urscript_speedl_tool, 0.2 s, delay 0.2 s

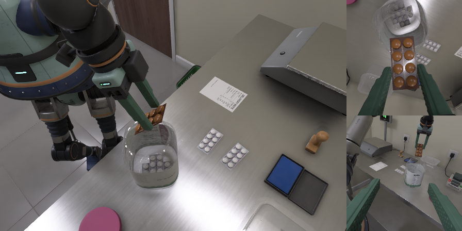R -570 250 397, 95 28 -11, -10 -5 -99, 80. L -60 352 242, 29 96 -6, 18 1 98, 42. Camera 665, -3 83 55, 100 4 0

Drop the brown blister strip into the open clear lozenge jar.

speedl(in_tool([0.000, 0.000, 0.000, 0.00, 0.00, 0.00]), a=5) # right
rq_move(0) # right
speedl(in_tool([0.061, 0.003, 0.126, 0.00, 0.00, 0.00]), a=5) # left
rq_move(151) # left
